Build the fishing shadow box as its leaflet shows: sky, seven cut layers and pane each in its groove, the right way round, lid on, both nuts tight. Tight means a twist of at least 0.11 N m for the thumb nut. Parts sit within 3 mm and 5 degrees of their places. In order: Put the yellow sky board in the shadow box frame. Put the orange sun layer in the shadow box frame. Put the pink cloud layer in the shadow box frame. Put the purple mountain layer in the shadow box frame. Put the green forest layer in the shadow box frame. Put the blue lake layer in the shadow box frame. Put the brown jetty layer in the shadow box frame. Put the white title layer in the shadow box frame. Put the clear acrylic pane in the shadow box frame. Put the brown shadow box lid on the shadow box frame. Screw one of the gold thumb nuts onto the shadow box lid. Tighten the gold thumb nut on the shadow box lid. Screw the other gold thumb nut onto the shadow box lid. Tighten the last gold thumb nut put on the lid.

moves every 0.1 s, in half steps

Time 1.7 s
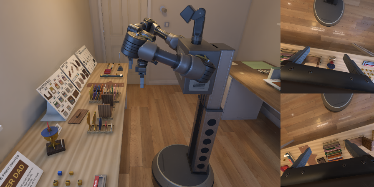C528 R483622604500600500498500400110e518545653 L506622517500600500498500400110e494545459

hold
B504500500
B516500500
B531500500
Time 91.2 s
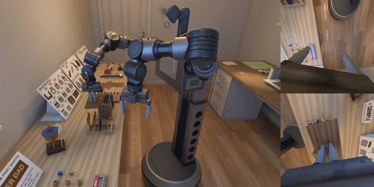C528 R424649504500600500401500488014e451561556 L497617420500600500596500472110e552534398

L492502500
hold
hold
R506496500
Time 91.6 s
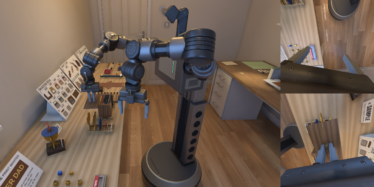C528 R423649504500600500401500488014e451561556 L496617420500600500596499472110e551534398

hold
hold
hold
hold
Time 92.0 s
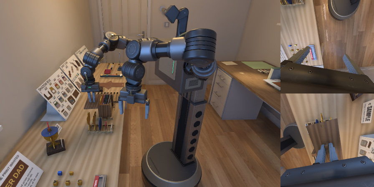C528 R423649504500600500401500488014e451561556 L496618420501600500596499472110e551534398

hold
R517498516
R532498535500502500500
R545498554
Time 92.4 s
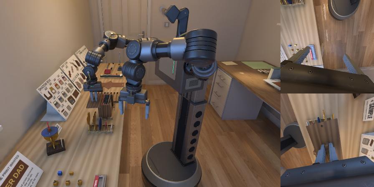C528 R427649508500600500401500489014e449560561 L496618420500600500596500472110e551534398

R556496566500504500500
R565496574
R570496577500504500500
R573498580501504498500
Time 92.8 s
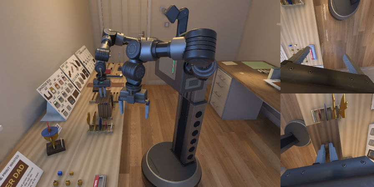C528 R439649522499600499400499492014e445558578 L496617420500600500596499472110e551534398

R572498578501504498500e494478574
R568500577501504498500e501472560
R564504572500504500500e503478551
R557514562502504499500
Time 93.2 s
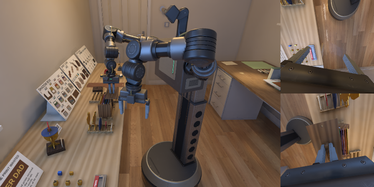C528 R453649537499600499400499494014e445554591 L496617420500600500596499472110e551534398

R546524548
R529532532501502498500
R515534517
R504522507500502500500
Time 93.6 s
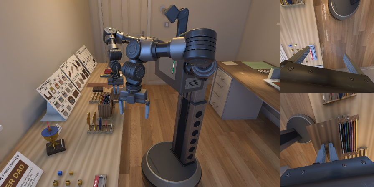C528 R458655542500600500400500496014e444558595 L496618420500600500596499472110e551534398

hold
hold
R502498499
hold
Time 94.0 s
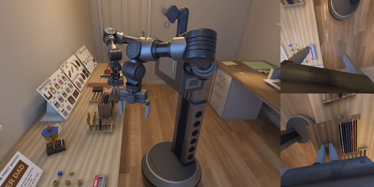C528 R458655542500600500400500496014e443558595 L496617420500600500596499472110e551534398

hold
hold
R481502499
R460504498
R437506498
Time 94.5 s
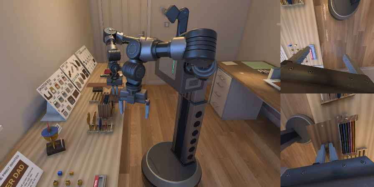C528 R455656542500600500400500496014e443559595 L496617420500600500596500472110e551534398

R429506496
R429506496
R437508496
R450510497
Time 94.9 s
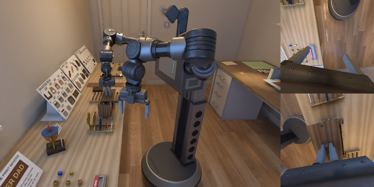C528 R441657542500600500400500496014e443561596 L496618420500600500596499472110e551534398

R462514497
R477516498
R489514499
R498508501
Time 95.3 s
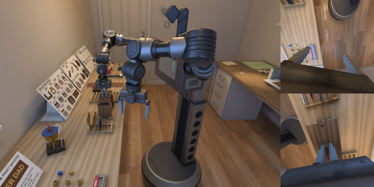C528 R435660541500600500400500496014e442563595 L496618420500600500596499472110e551534398

hold
hold
R500500500
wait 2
R500504500
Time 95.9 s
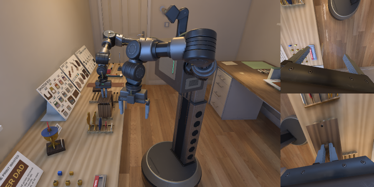C528 R435661541500600500400500496014e442564595 L496618420500600500596499472110e551534398

R500506500
R500510500
R500508500
hold
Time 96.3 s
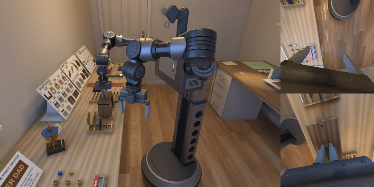C528 R435663541500600500400500496014e442565595 L496617420500600500596499472110e551534398

hold
hold
R502506499
R500514500
R500516500e499504496
